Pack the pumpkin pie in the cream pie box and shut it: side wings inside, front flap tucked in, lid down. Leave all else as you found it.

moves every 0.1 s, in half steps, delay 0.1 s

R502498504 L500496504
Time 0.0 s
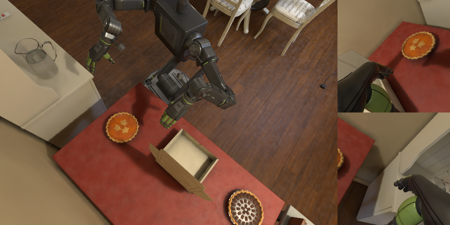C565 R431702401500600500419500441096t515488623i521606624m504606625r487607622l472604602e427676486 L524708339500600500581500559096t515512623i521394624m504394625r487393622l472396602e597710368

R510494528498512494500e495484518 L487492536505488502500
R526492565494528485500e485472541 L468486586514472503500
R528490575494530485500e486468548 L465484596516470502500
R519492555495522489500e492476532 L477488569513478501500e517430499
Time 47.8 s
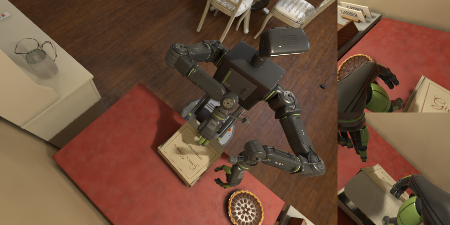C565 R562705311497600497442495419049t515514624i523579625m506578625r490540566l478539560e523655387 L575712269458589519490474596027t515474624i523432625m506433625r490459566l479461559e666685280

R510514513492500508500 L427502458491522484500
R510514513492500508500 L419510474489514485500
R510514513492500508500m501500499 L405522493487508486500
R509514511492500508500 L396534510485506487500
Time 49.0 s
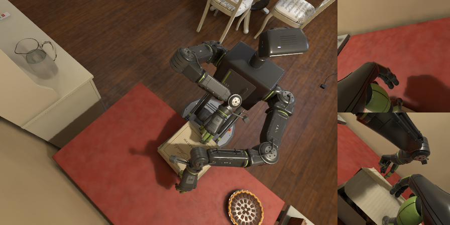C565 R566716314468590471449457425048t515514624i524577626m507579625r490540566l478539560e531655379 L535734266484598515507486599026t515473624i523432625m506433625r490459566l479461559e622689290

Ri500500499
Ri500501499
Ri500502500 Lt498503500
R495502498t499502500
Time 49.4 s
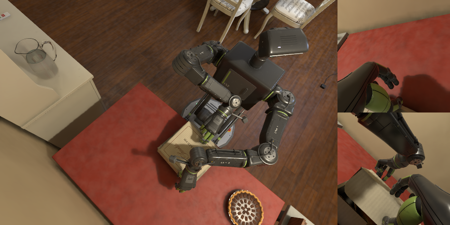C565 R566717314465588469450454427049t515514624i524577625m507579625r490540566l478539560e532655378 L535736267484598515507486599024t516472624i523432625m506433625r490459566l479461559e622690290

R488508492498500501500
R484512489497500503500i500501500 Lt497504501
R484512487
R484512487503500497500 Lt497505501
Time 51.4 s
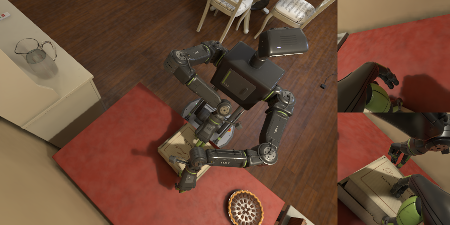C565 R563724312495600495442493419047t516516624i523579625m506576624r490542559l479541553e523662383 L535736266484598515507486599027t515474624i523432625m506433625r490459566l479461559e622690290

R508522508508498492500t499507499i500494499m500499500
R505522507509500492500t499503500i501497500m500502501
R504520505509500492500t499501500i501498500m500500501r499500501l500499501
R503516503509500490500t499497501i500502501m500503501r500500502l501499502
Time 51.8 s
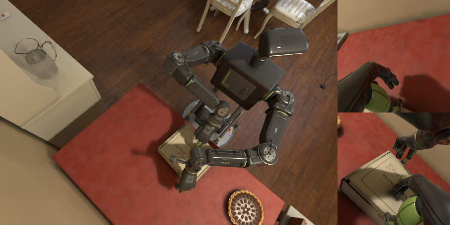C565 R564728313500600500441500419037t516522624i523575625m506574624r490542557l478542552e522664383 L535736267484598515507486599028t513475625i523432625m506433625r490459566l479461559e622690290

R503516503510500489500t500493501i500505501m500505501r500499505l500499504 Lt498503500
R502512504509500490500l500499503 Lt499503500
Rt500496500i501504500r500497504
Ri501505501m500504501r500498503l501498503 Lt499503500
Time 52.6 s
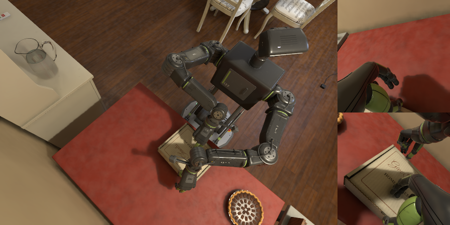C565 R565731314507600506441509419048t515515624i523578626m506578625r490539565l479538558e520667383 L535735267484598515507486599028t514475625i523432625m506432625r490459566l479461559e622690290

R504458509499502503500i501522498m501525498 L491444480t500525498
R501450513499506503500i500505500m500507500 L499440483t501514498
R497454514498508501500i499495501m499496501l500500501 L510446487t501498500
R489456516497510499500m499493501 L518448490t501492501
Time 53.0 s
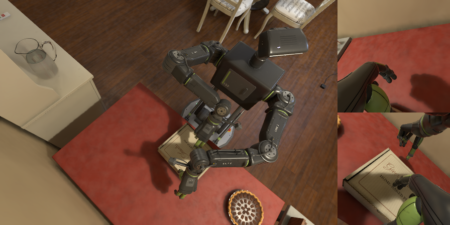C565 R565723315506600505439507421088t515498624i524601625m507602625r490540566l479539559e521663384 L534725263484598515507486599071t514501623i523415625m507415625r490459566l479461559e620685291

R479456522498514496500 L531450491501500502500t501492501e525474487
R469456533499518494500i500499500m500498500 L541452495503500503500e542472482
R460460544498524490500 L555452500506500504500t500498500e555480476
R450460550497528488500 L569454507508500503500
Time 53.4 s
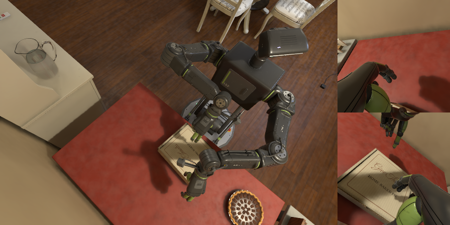C565 R558713322511599502428509431083t515498624i524596625m506596625r490540566l479539560e517658394 L543714261482597517508484598063t515492624i523414625m507415625r490459566l479461559e629679287

R440460559496534486500 L581454511508502503500
R435464565497536482500 L591458515509502505500
R426464571498540479500 L604458518511502506500
R417466575497544477500e469512605 L615460520511502506500
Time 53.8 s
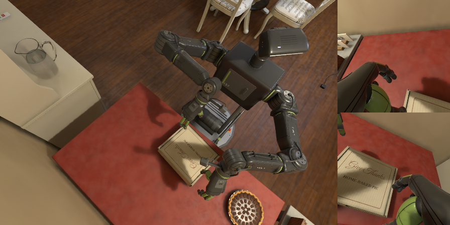C565 R546706334522597495416516449083t515498624i524596625m506596625r490540566l479539560e511658407 L559705263479595522509480597062t515492624i523414625m507415625r490459566l479461559e643678283

R435474561498534481500 L593470518509502505500
R470488531500516491500 L546484511
R493496505 L510496502
hold
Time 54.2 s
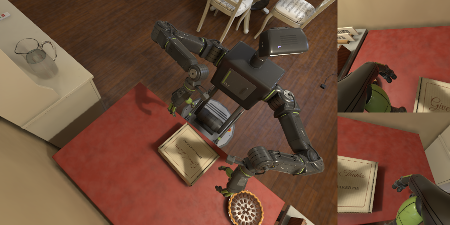C565 R536701344531594488409525466083t515498624i524596625m506596625r490540566l479539560e506660423 L575700266476593526511476596062t515492624i523414625m506415625r490459566l479461559e660679281

R500500500500500500500
hold
hold
hold
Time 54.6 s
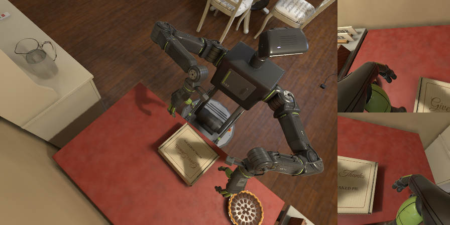C565 R536701343531594488409526466083t515498624i524596625m506596625r490540566l479539560e506660423 L575700266476593527511475596062t515492624i523414625m506415625r490459566l479461559e660679281

hold
hold
hold
hold
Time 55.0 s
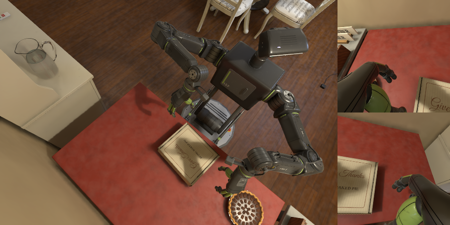C565 R536701343531594488409525466083t515498624i524596625m506596625r490540566l479539560e506660423 L575700266476593527511475596062t515492624i523414625m506415625r490459566l479461559e660679281

hold
hold
hold
hold
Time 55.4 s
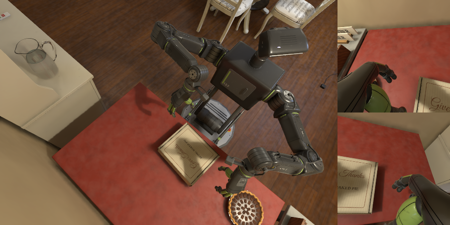C565 R536701343531594488409525466083t515498624i524596625m506596625r490540566l479539560e506660423 L575700266476593527511475596062t515492624i523414625m506415625r490459566l479461559e660679281

done
